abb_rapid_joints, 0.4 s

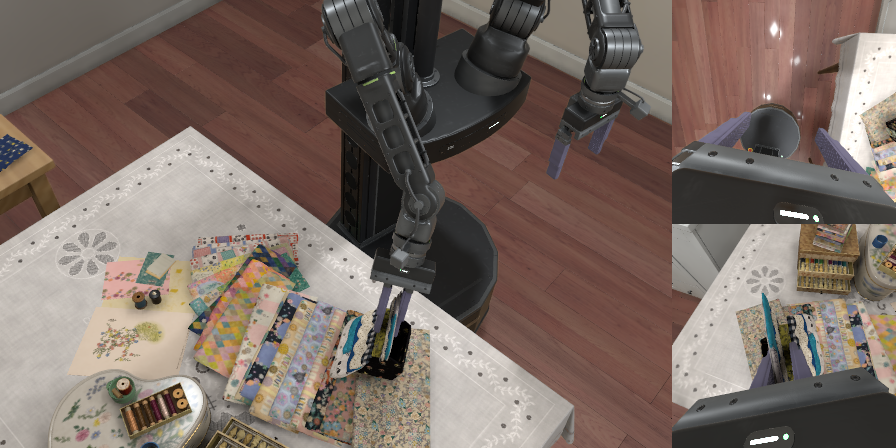R joints 42 16 18 115 -79 37 78, 482 -513 166, 25 -45 -86, -73 -67 13, 21. L joints -52 31 -21 88 -7 74 35, 462 -33 318, 0 0 -100, 0 -100 0, 110. Torso joints 561. Camera 992 -997 1295, -52 37 -77, 58 81 0
T_ROB_R: MoveAbsJ [41.9,15.9,17.7,115.2,-79.0,37.5,78.4], vmax, fine, tool0;
T_ROB_R: g_MoveTo 21.4;
T_ROB_L: MoveAbsJ [-51.9,30.5,-21.3,88.4,-6.5,73.8,34.8], vmax, fine, tool0;
T_ROB_L: g_MoveTo 110.0;
Set_torso [561.1];

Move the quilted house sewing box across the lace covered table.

T_ROB_R: MoveAbsJ [34.6,23.0,20.7,110.1,-80.2,40.5,75.1], vmax, fine, tool0;
T_ROB_R: g_MoveTo 15.8;
